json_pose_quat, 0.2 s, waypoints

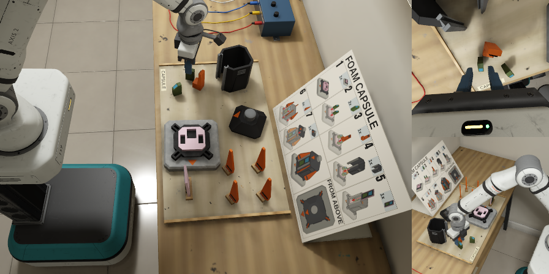R 537 229 76, -1 0 -100, -26 -97 0, 31. Base. Camera 531 -489 911, 5 48 -87, 100 -3 4
{"arm": {"position": [0.537, 0.229, 0.076], "rotation": [0.000, -0.991, 0.131, 0.003], "gripper": 0.031}, "base": [0.000, 0.000, 0.000]}

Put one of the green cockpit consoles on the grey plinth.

{"arm": {"position": [0.537, 0.229, 0.054], "rotation": [0.000, -0.991, 0.133, 0.003]}}
